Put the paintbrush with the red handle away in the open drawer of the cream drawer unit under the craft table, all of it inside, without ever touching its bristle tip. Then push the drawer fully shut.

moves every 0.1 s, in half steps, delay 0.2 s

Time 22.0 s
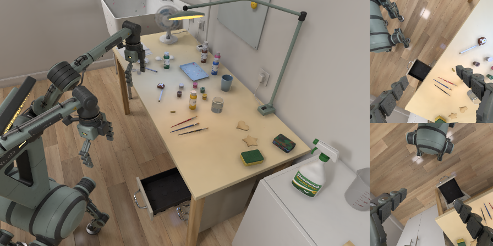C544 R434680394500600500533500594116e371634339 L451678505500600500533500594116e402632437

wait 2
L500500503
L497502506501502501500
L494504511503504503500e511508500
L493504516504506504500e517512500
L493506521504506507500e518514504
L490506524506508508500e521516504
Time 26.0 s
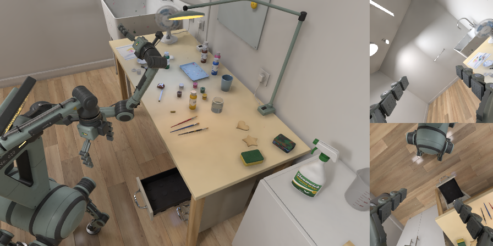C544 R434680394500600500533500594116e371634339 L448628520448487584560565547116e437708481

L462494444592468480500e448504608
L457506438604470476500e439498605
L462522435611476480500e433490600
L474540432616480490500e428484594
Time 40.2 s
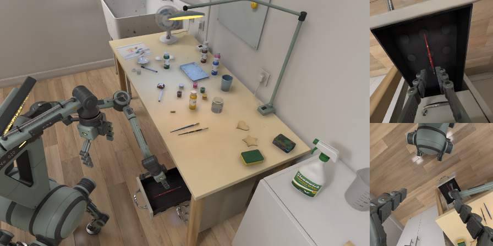C544 R434680394500600500533500594116e371634339 L486802442530595513457501590025e430710500

L407476455503498494500e508488486
L406484453503498494496e511496480
L405502455503500497500e515508467
L410522457503500497495e516524460
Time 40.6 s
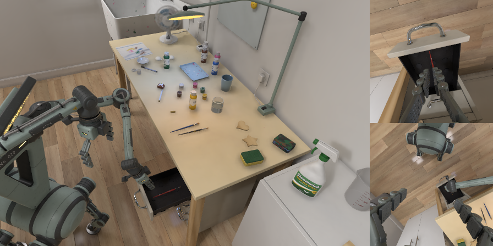C544 R434680394500600500533500594116e371634339 L467794433534593515457501590008e430707501

L432546467e514534460
L459562479501500499500
L484564493
L500554500
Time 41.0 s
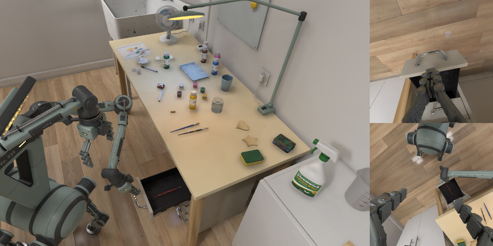C544 R434680394500600500533500594116e371634339 L450801425537591517457500590000e433711494

L504530501
hold
hold
hold
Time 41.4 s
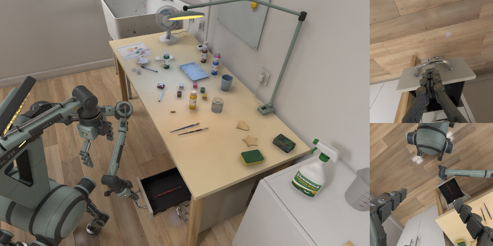C544 R434680394500600500533500594116e371634339 L449810424537591518457500590000e433717490

hold
L514506505
L528512514
L536510518501500499500
L540506519503500494500
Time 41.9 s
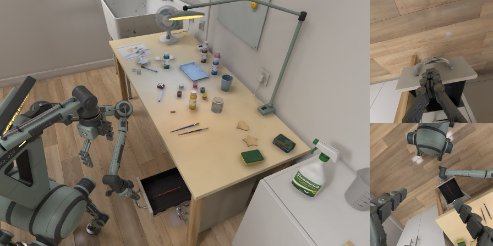C544 R434680394500600500533500594116e371634339 L452811425537591517457500590000e433717490

L548502522504500490500
L561504529505500486500
L567502532507500484500
L570502534508500483500
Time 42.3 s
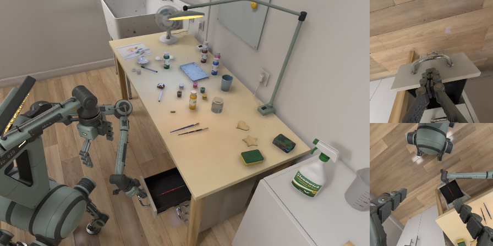C544 R434680394500600500533500594116e371634339 L461812430541589519457500590000e433717492

L573502534508500483500
L571500536508500483500
L570500534508500483500
L570500534508500483500
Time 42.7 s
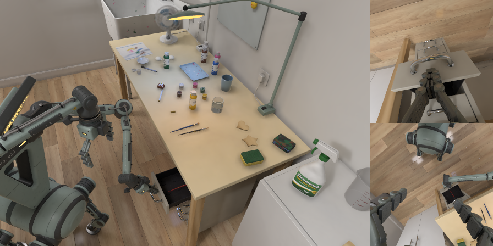C544 R434680394500600500533500594116e371634339 L476813437552582524457500590000e432717493

L570500534508500483500
L568500533508500483500
L568500533508500483500
L565500530507500484500e504504487
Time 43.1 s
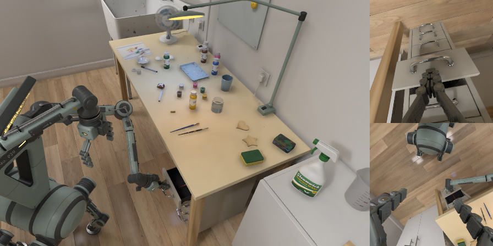C544 R434680394500600500533500594116e371634339 L491813444562573529457500590000e432718492

L556500526506500489500e505502486
L543498519504500493500
L533500515
L528500514
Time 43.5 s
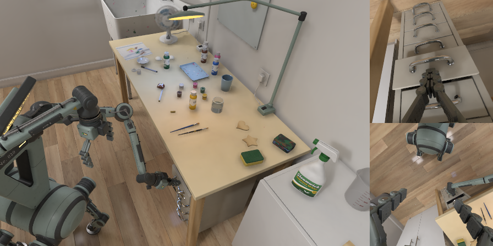C544 R434680394500600500533500594116e371634339 L504813450569565533457500590000e433719489

L526500514
L524500512
L524500512
L521502510
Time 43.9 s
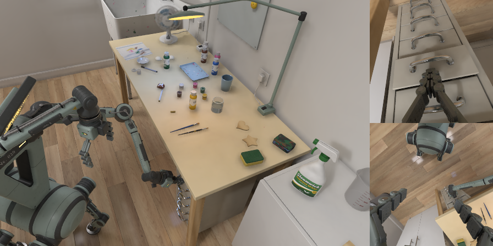C544 R434680394500600500533500594116e371634339 L511813454569565533457500590000e433719488

L513500507
hold
hold
L484494490
L460486481500500497540
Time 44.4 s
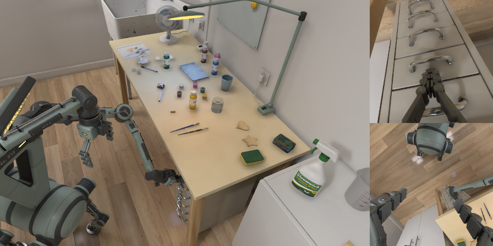C544 R434680394500600500533500594116e371634339 L514813455569565533457500590000e433719488

L435478470500500500540
L423470464500500500540
L419462460500500500540
L419460460500498500540
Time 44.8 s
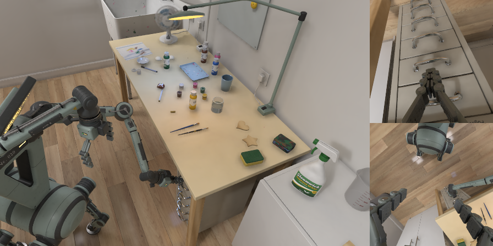C544 R434680394500600500533500594116e371634339 L506810451569564533457500590000e433718490

L420460461501498501540
L425460463501500501540
L437464470500500500540
L452474478500498500540
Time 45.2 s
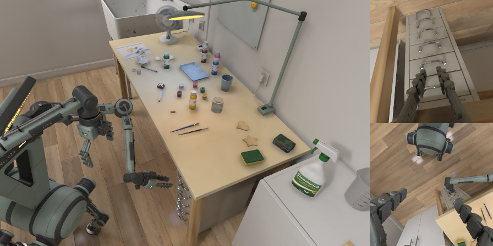C544 R434680394500600500533500594116e371634339 L488802443569565533457500590035e433715492

L473486488500498500540
L491496494500500500540
L499500499501500501540
L500500500501500501540
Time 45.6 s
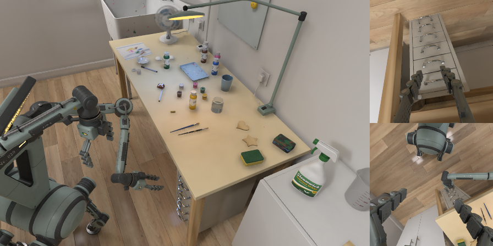C544 R434680394500600500533500594116e371634339 L477796438569564533457501590054e434713491

L500500500500500500535
L500500500
hold
hold
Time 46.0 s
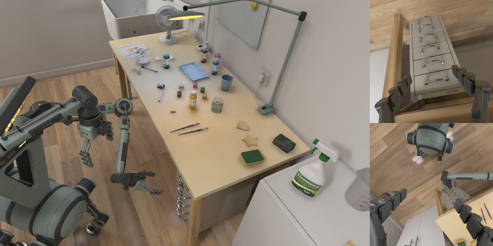C544 R434680394500600500533500594116e371634339 L477796438569565533457500590108e434713491

hold
hold
hold
hold
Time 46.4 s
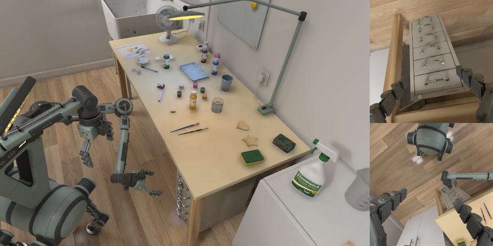C544 R434680394500600500533500594116e371634339 L477796437569565533457500590116e434713491

hold
hold
hold
hold
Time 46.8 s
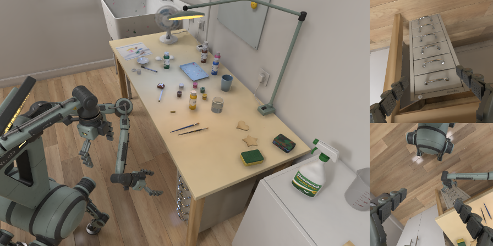C544 R434680394500600500533500594116e371634339 L477796437569565533457500590116e434713491

done
